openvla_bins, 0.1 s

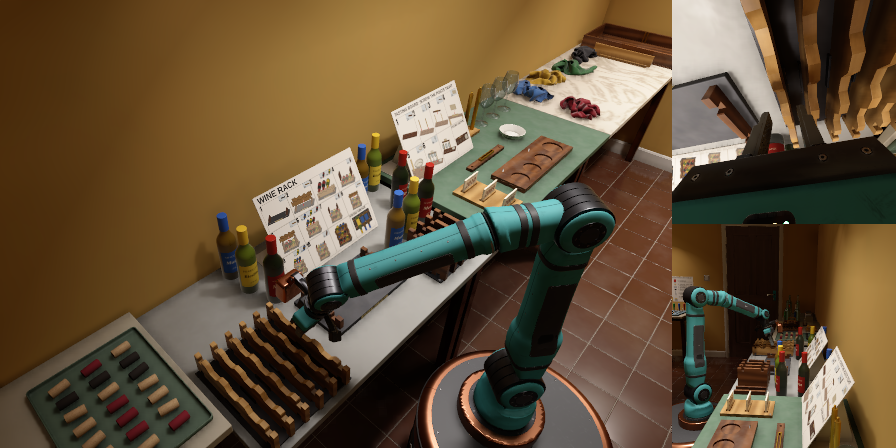R -78 269 1232, -26 57 78, -69 46 -56, 36. Base. Camera 1085, 1 -77 -64

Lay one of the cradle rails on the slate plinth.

128 128 128 128 128 128 83 128 128 128
